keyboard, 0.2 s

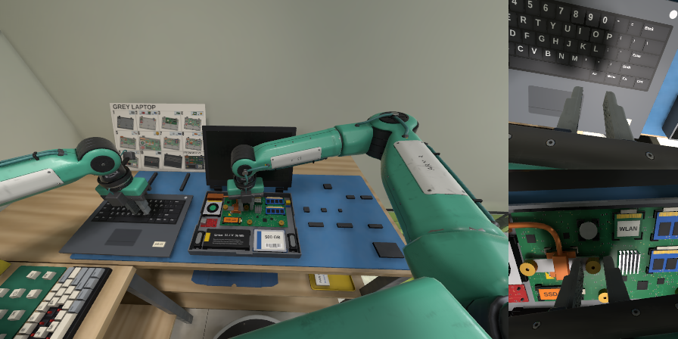R -27 501 367, 0 100 1, 99 0 11, 25. L -352 444 313, 1 100 0, 100 -1 -3, 26. Base. Camera 1340, 0 66 75, 100 0 0

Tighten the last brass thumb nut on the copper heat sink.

R> q11 x25
